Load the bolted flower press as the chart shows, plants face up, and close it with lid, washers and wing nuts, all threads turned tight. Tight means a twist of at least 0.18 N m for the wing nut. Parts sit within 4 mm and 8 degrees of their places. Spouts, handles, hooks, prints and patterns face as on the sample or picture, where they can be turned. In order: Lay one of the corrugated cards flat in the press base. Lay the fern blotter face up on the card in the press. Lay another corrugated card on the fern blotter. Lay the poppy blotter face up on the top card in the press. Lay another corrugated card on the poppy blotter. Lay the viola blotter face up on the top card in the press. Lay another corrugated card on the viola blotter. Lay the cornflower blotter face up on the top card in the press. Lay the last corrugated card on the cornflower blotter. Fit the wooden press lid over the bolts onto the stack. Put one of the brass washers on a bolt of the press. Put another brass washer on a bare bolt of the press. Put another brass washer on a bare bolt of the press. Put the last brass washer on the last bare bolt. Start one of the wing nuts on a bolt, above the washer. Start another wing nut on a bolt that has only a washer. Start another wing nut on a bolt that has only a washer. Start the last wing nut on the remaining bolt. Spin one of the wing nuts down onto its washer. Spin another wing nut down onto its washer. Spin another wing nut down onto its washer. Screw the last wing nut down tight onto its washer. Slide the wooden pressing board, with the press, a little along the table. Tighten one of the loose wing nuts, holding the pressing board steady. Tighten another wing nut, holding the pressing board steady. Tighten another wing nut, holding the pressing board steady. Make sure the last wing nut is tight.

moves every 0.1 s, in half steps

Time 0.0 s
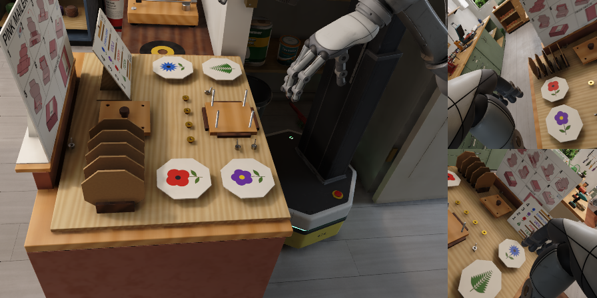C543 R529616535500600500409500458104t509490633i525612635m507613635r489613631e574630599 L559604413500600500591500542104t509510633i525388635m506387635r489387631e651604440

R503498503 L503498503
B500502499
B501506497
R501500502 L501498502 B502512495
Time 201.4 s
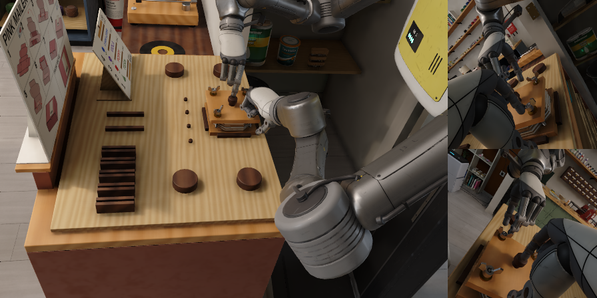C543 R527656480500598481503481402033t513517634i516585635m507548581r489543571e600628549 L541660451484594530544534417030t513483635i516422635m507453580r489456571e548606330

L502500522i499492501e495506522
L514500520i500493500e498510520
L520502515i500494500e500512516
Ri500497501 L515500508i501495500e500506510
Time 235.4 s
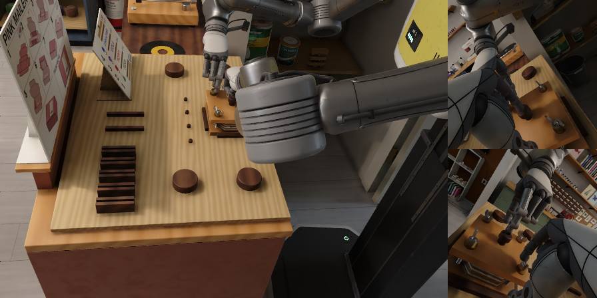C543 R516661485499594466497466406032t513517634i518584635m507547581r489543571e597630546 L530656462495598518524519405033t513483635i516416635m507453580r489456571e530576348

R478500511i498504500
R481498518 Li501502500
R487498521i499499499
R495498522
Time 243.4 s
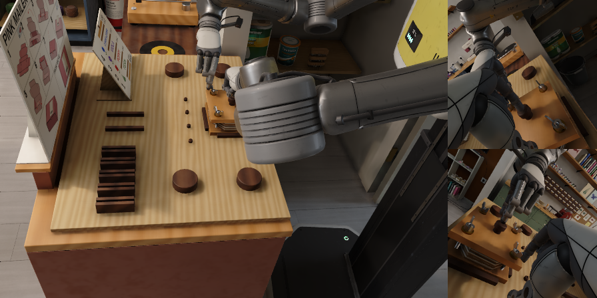C543 R511662491498594466496466406032t513517634i516583636m507547581r489543571e594628547 L530656462495598519523519405033t513483635i516415635m507453580r489456571e530576348

hold
R500490497t500502501i500498500 L502496496
R500472490t501506501i500499500 L501470492
R501458486501490502500t501509501 L498456473496490498500i500502500
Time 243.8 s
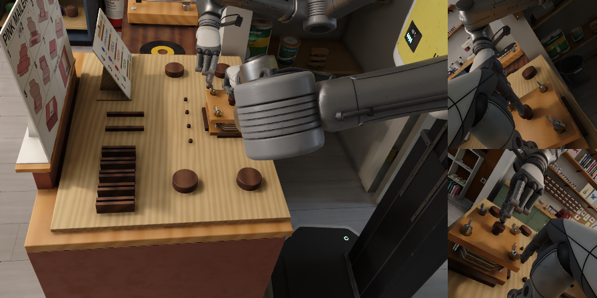C543 R511659490499594466496466406030t513519634i516582636m507547581r489543571e594627547 L530654461496598518524518405031t513483635i516419635m507453580r489456571e529573348

R503458482507470505500t502510500 L495468434492470496500i500498500
R505470481509454508500i500498500 L493488404491458495500i500497500e513482434
R505482481510446509500t500507498i501489498m500500499r500500499 L491498393492454494500e520490427
R504490483512444508500t500500499i500498500r500501500 L490500391491452492500
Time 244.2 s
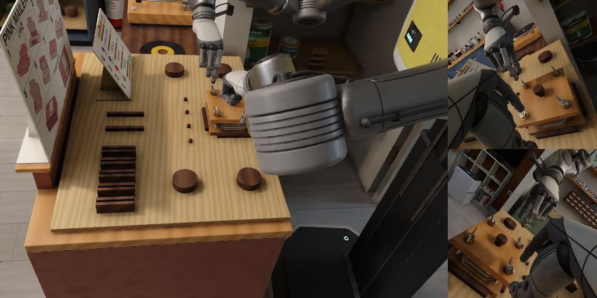C543 R512653487502596471526472408017t515530634i517579635m507547580r489543571e583622547 L528650443496599511549512414033t513483635i516416635m507453580r489456571e532568335

R506492485512442508500t500502500i499498500r500500501e427462488 L490500394489452493500
R506490485512442508500i499498501r500500501e428442500 L491502398489454493500
R506490485512444508500i500495500m500500501e427426509 L492502403491456495500
R506492485510444509500t500502500i500494500e429422505 L492500418492462496500
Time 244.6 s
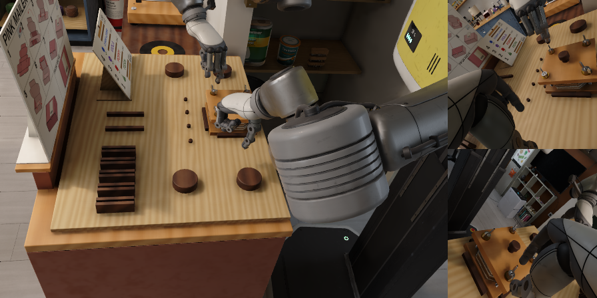C543 R512652485506598482565482426014t515531634i516575636m507547580r489543572e568610546 L526650421499600504576503436033t513483635i516416635m507453580r489456571e539567320

R507492486510444509500t500499500i500495500e432422497 L495500441493472498500
R507490486512444508500t501513496i502486496m500500498r500500498e434424490 L499500464494484499500
R508492485512444508500t500499500i500498500m499500500r500500499e436426483 L500502484
R508494485510444509500t499501500i500497500e442434478
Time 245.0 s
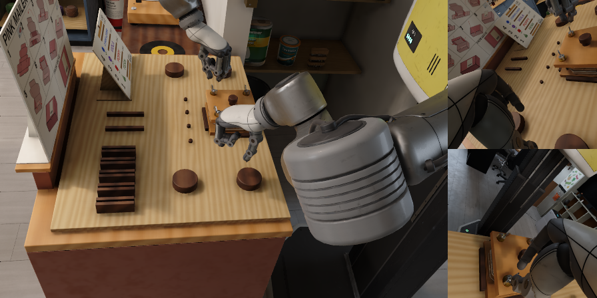C543 R514651482504600493591493459002t517538632i517564634m507547579r489543570e554594545 L526650412500600500585501447033t513483635i516416635m507453580r489456571e541566316

R508496485510446509500t500507498i501491498m500500498r500500498e447442471 L502498499499500498500
R508508488509456508500t500498501i499500500m501500500r500500501e456454472
R505528493505474503500i499505501m500500501e472482476 L503498500
R503540497503488500500e489510481
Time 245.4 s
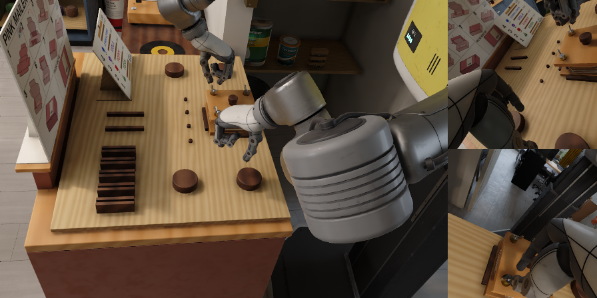C543 R515652480500600499599500488002t516537633i517563634m507547579r489543570e546584540 L526650412500600500585500447033t513483635i516416635m507453580r489456571e541566316

R502538499e497522484
R503526500e500516490
R504510499
hold
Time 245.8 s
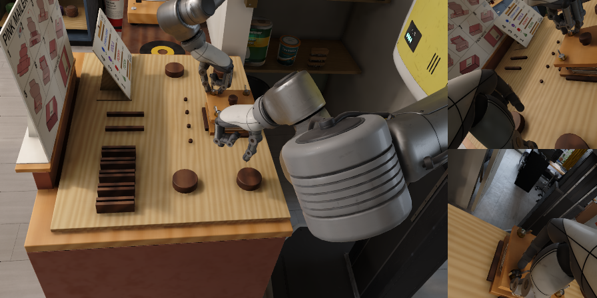C543 R515659480501600500600499491009t516533634i517567635m507547581r489543571e546587538 L526650412500600500585500447033t513483635i516416635m507453580r489456571e541566316

hold
hold
R500500500498528501500t500503500i500498500
R500500500500558503500t501507499i501495499m500500499r500500499
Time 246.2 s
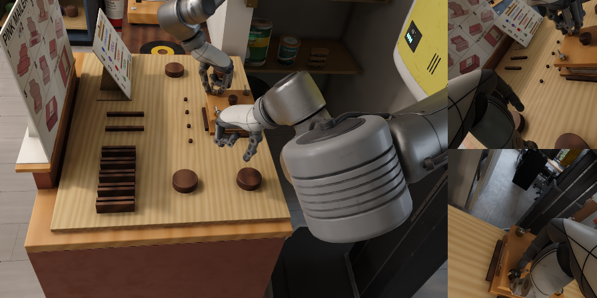C543 R515659480500600500599500489008t516533634i517567635m507547581r489543571e547587540 L526650412500600500585500447033t513483635i516416635m507453580r489456571e541566316

R501498502501582502500t500502500i500499500r501500500
R503498500500600500500t500503499i500498499r501500500e553498557
R503498500497610500500t501508498i501493498m500500498r500500498
R501498502498610501500t501513496i501488496m500500496r499500497
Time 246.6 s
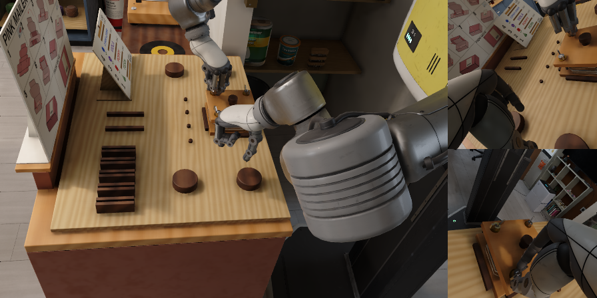C543 R514660480500600501565501424005t516535634i517564635m507548579r490543571e558587552 L526650412500600500585500447033t513483635i516416635m507453580r489456571e541566316

R501498502498610501500t501516495i502487496r499500497
R503498500498608501500t501515495m500500497r500500497
R502498499498594501500t501514496m500500497r500500497
R502498499497576503500t501513496i501490497m500500497r500500497
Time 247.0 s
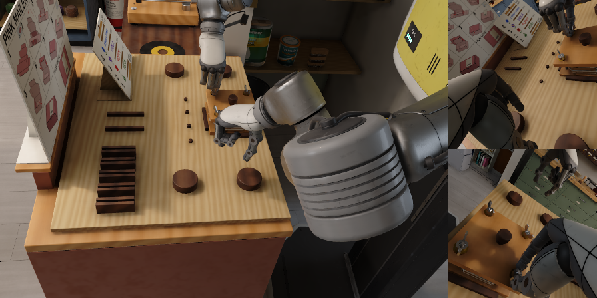C543 R514660480500600502495502400003t516536634i518563635m507548575r489544566e573586563 L526650412500600500585500447033t513483635i516416635m507453580r489456571e541566316

R503498497497568503500t501512496i500491497m500500497r500501497
R503498497498568501500t501511497i500493498m500500497r500501497
R503498497498568501500t501510497i500495498m500500497r500501497
R503498497498568501500t501509498m500500497
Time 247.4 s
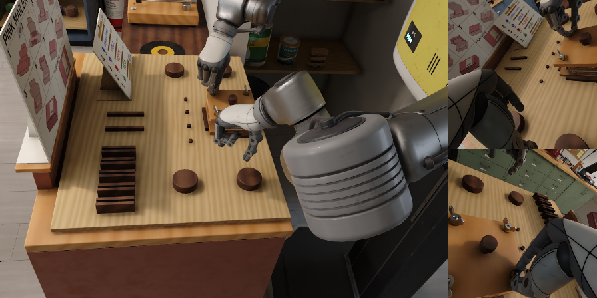C543 R514660480501600501448501415004t516535634i518563635m507548571r489545563e583593566 L526650412500600500585500447033t513483635i516416635m507453580r489456571e541566316

R503498497498566501500t501508498i500496499r500501499
R503498497501568502500t501508498
R503498497501568502500t501509498i500495499
R503498497501568502500t501509498i500496499
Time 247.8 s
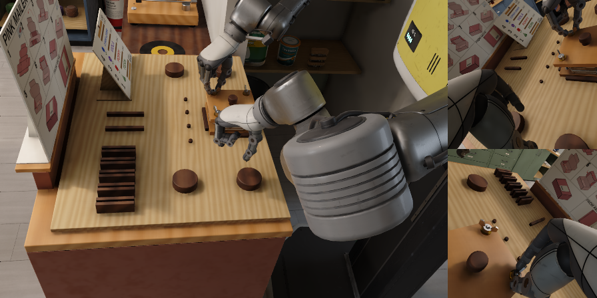C543 R514659481500600500414501448006t516534635i518563635m507548569r489546562e591608562 L526650412500600500585500447033t513483635i516416635m507453580r489456571e541566316

R503498497500568500500t501508498m500500501r500500501
R503498497500570500500t501507498i499498499m500500502r500500502
R503498497501570502500t501506499i499499500m500499504r500499503
R505498496501566502500t501505499m500499504r500499503
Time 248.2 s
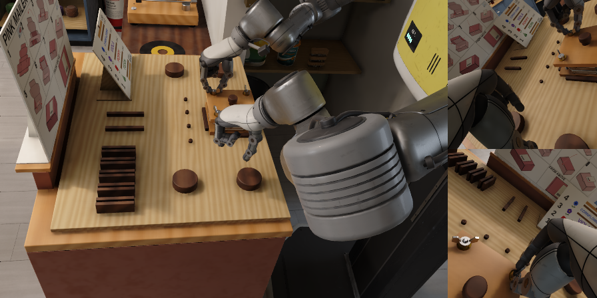C543 R514659481501600500401501489006t516533635i519563635m507548571r489545563e594624551 L526650412500600500585500447033t513483635i516416635m507453580r489456571e541566316

R505498496501550502500m500500504r500499503
R503498495500534500500i498500500m500500503r500499503
R502498496500528500500t501505499
R502498496500526500500m500500502r500500502
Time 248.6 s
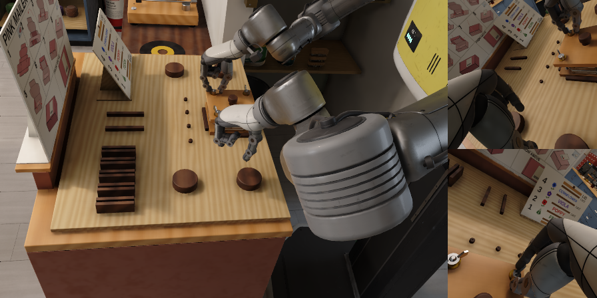C543 R514659481500600500402500522006t516533635i519564636m507547576r489544567e593631542 L526650412500600500585500447033t513483635i516416635m507453580r489456571e541566316

R503498495502526499500t501504499m500500502r500500502
R503498495502526499500
R502498496500526500500m500500501
R502498496500524500500m500500501r500500501
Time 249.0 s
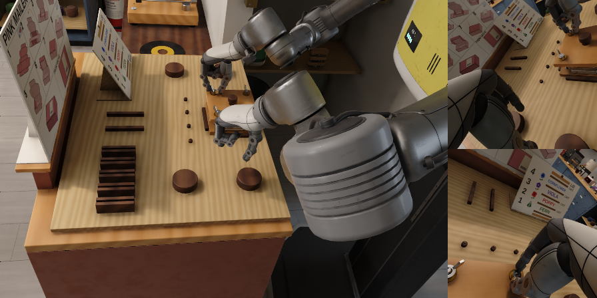C543 R514659481501600500407501537007t516533635i519563636m507547578r489544569e592635537 L526650412500600500585500447033t513483635i516416635m507453580r489456571e541566316

R503498495500524500500i498501500e487512475
R503498495501524502500
R502498496500524500500
R502498499500494500500
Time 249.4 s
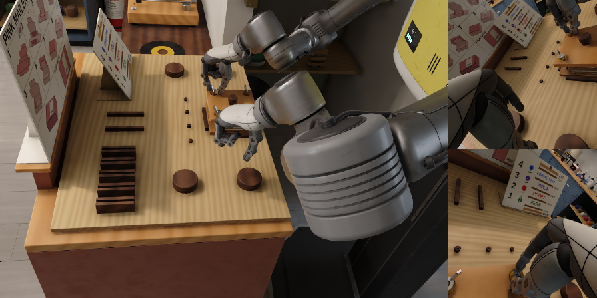C543 R514659481500600500413500549007t516533635i519564636m507547578r489544570e590637532 L526650412500600500585500447033t513483635i516416635m507453580r489456571e541566316

hold
hold
hold
hold
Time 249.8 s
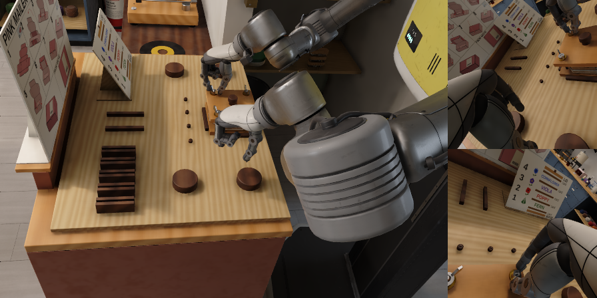C543 R514659481500600500410500544006t516533635i518564636m507547578r489544570e591636535 L526650412500600500585500447033t513483635i516416635m507453580r489456571e541566316

R502496499500474500500m500500501
R502492499500442500500t501502500i499502500r500500501
R503482500500414500500t500500499i499504500m500500501e512424596
R503474500500394500500t500498500i499504500m500500501r500500501e505392613
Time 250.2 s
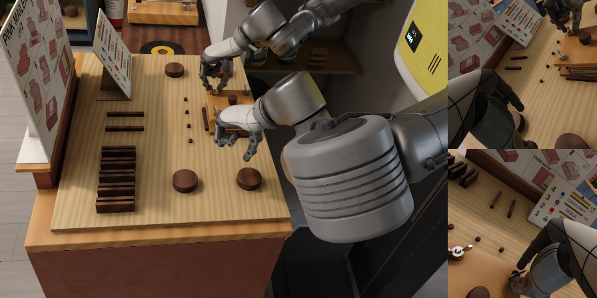C543 R514658481501600501400501506006t516535635i517566636m507547579r489544571e593627547 L526650412500600500585500447033t513483635i516416635m507453580r489456571e541566316

R503476500497386500500e496372608
R503480500497386500500
R503486500497386500500
R503492500496388498500
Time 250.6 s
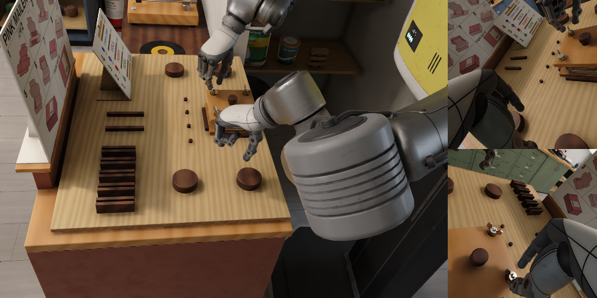C543 R514655481500600502430502429009t516533635i516568636m507547580r489544571e588599565 L526650412500600500585500447033t513483635i516416635m507453580r489456571e541566316

R500494500496394498500e429398512
R498494501497396500500
R502494499499392498500
R503494495499386498500
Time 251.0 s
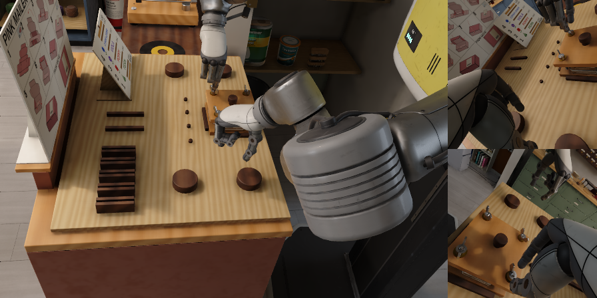C543 R514655481499600501512501401009t516533635i516568636m507547580r489544571e573583564 L526650412500600500585500447033t513483635i516416635m507453580r489456571e541566316

R505494493497384497500
R503496495500384497500
R503496495502382499500
R503496495502384499500
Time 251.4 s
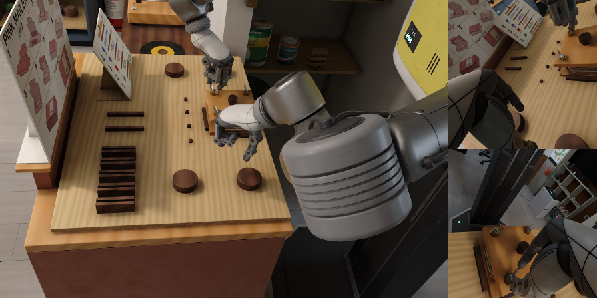C543 R515654480499600499584501445009t516533635i516568636m507547580r489544571e556585550 L526650412500600500585500447033t513483635i516416635m507453580r489456571e541566316

R503496497503398497500
R502498499503418497500
R503512500502448499500e467500460
R503530500503478500500e484512474
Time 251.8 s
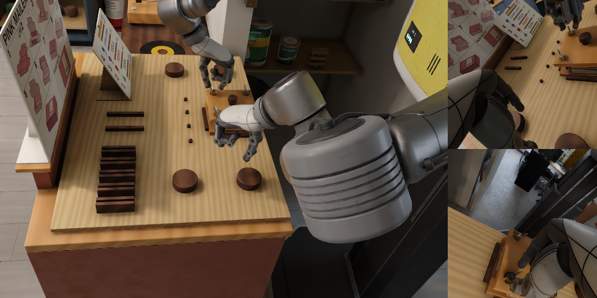C543 R515655480500600499600500492009t516533635i516568636m507547580r489544571e547586540 L526650412500600500585500447033t513483635i516416635m507453580r489456571e541566316

R503528500503494500500
R501514502
R503502500
hold
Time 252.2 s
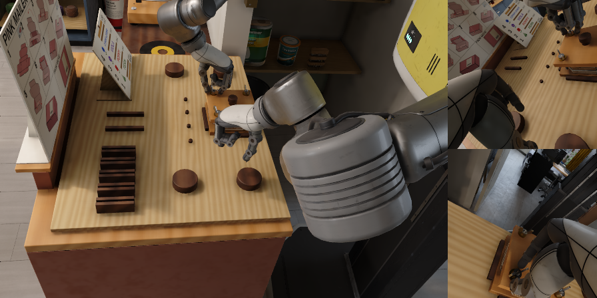C543 R515660480500600500600500494009t516533635i516568636m507547580r489544571e546588538 L526650412500600500585500447033t513483635i516416635m507453580r489456571e541566316

hold
hold
R503498500500528500500t501504500i501497500
R504498499500554500500t501506499i501495499
R503498500500564500500t500503500i500498500
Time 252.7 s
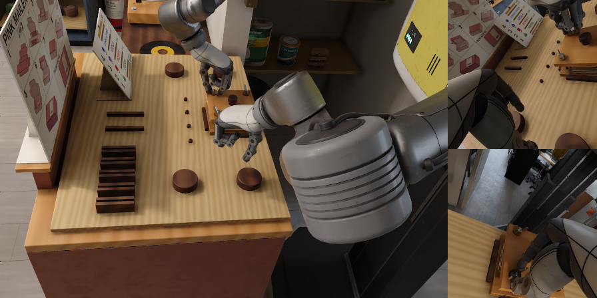C543 R515660480500600500597500475006t516534635i517566636m507547580r489544571e549588541 L526650412500600500585500447033t513483635i516416635m507453580r489456571e541566316

R503498500500566500500
R502496499498566501500i499499500
R500498500498566501500t501505499e536496537
R500500503500568500500t501507498i499496499
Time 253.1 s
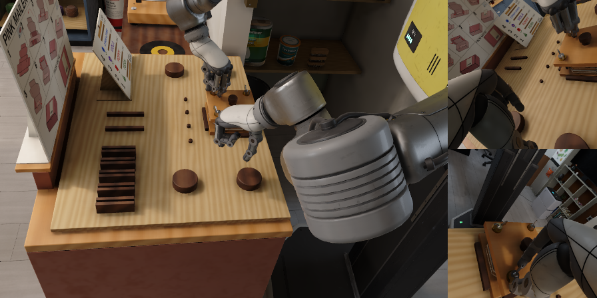C543 R514659479500600500575500433011t515531636i516569636m507547580r489544571e556589549 L526650412500600500585500447033t513483635i516416635m507453580r489456571e541566316

R502498506500564500500t501508498i500495499
R506498508498550501500t501508498i500495499
R511498507498534501500t501507498i500499499
R512500505500526500500t501507498i500501500
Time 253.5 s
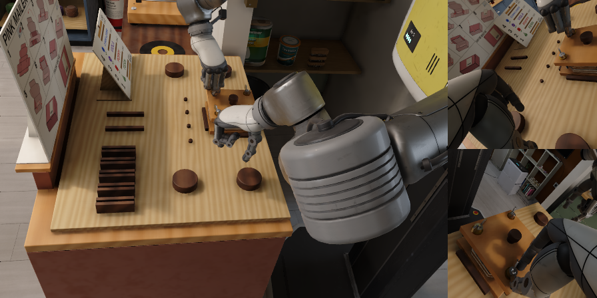C543 R513659479499600500548500412005t516534635i517564635m507547580r489544571e563588555 L525650412500600500585500447033t513483635i516416635m507453580r489456571e541566316

R514502504499522498500t501507498
R515502506499522498500
R517504504500524497500t501507498
R518504506500524497500t501507499
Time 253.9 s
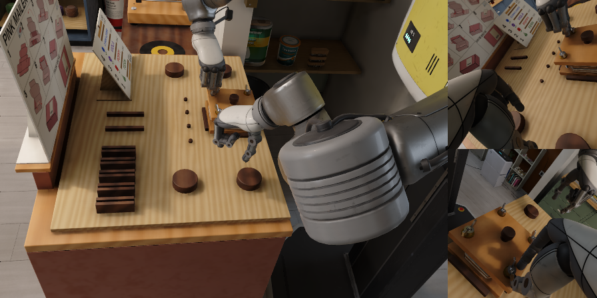C543 R512659479500600500531500405004t516536634i517565635m507547580r489544571e566588558 L525650412500600500585500447033t513483635i516416635m507453580r489456571e541566316

R519504505500524500500
R519506505499524498500
R521508503499524498500
R521510503500524497500
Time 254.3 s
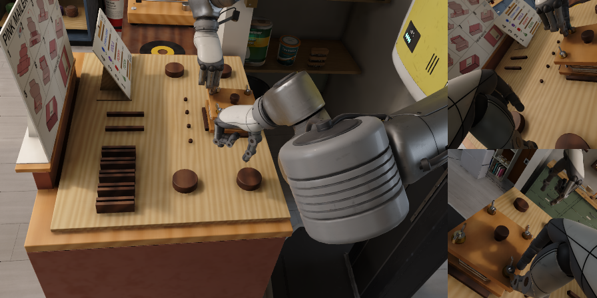C543 R512658480499600500515500401004t516536634i517565635m507547580r489544571e569587561 L525650412500600500585500447033t513483635i516416635m507453580r489456571e541566316

R520508502499524498500
R510502500500524500500
R510504497500522500500
R510504497499522498500t501504499e511500507
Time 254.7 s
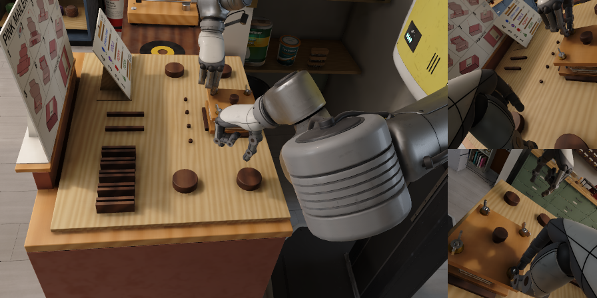C543 R513659480499600500499500400003t516537634i517565635m507547580r489544571e573587563 L526650412500600500585500447033t513483635i516416635m507453580r489456571e541566316

R510504497500522500500
R512502498502522499500
R513502497502526499500
R512504495500542500500
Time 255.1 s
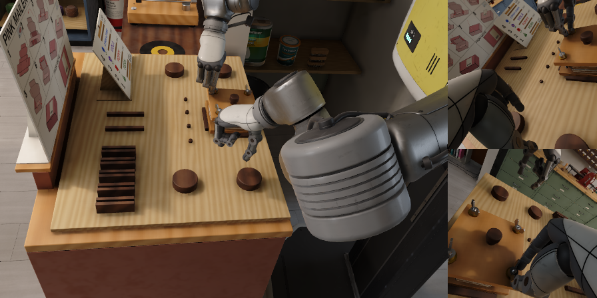C543 R513659480500600500482500402003t516537634i517564635m507547580r489544571e576587565 L526650412500600500585500447033t513483635i516416635m507453580r489456571e541566316

R513504497500554500500t501504498
R515504496500548500500
R516506494500534500500t501504499i499503501
R518508493500526500500
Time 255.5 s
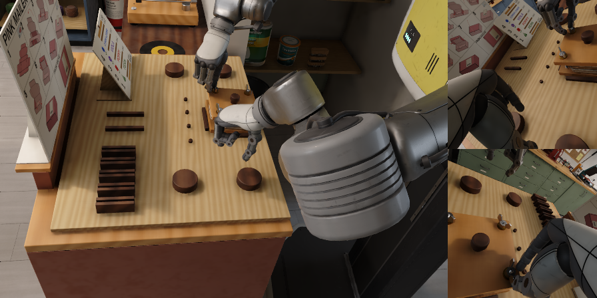C543 R512658481500600500452500412001t516537634i518562635m507547580r489544571e582591567 L525650412500600500585499447033t513483635i516416635m507453580r489456571e541566316

R518508490500524500500t500503499i498505501
R518508490502524499500
R519510489502526499500i498506502
R519508489500526500500t500502500i499502501
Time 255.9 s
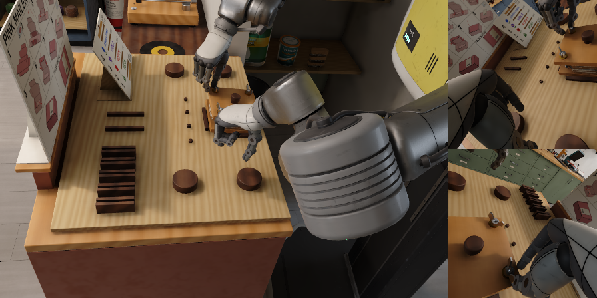C543 R512658482500600500439500421003t517538633i516567636m507547580r489544571e586596566 L525650412500600500585499447033t513483635i516416635m507453580r489456571e541566316

R520508486500524500500i500499500
R520508483500524500500t500500501i500498499
R520508483500524500500
R520508483500526500500t500499501
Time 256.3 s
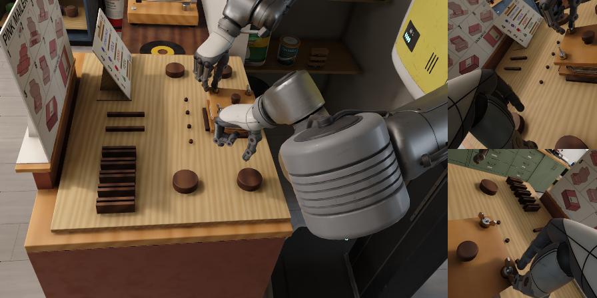C543 R512658482500600500427500432001t517539634i517565636m507547580r489544571e589601565 L525650412500600500585499447033t513483635i516416635m507453580r489456571e541566316

R518508485500526500500
R518508485498524501500t499498501
R516508484498524501500t499497501
R514508486500524500500t499496501
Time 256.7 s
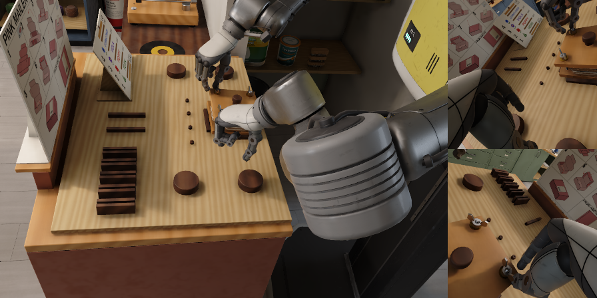C543 R513658482500600500416500445001t517539634i517565635m507547580r489544571e592607563 L526650412500600500585499447033t513483635i516416635m507453580r489456571e541566316

R514508486500524500500t499495501
R511506485501524502500
R513506487501526502500t499495501
R511504488500540500500t499494501
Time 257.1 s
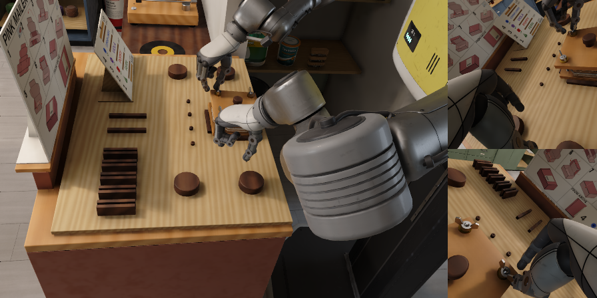C543 R513659482500600500408500460002t517538634i517565635m507547580r489544571e594613559 L526650412500600500585500447033t513483635i516416635m507453580r489456571e541566316

R510504487500558500500
R510504487500566500500
R510504487500566500500t499494502
R508502488502566499500t499494502e484560425
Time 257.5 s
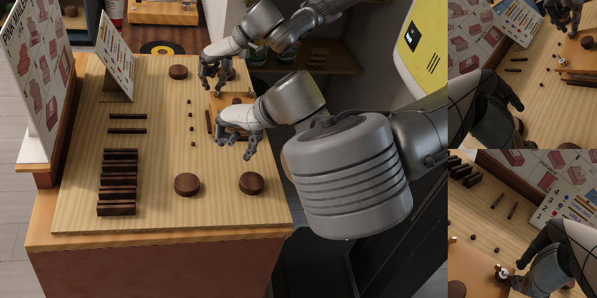C543 R513659482500600499400500504003t516537634i517565635m507547580r489544571e595627548 L526650412500600500585500447033t513483635i516416635m507453580r489456571e541566316

R507504486502566499500e478556420
R504504483501566502500e474552415
R504504483501562502500t499494501e475546417
R502502483503542500500e480528441
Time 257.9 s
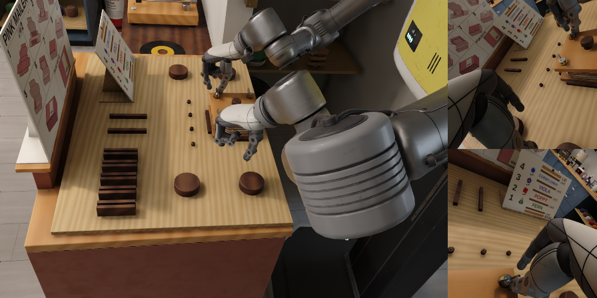C543 R515659482500600499413500549009t515531636i517565635m507547580r489544571e592637532 L526650412500600500585500447033t513483635i516416635m507453580r489456571e541566316

R498500491502518499500t500500499e487510472
R497502497500506500500t501504499e493504488
R499502498t501507498
Rt502510498
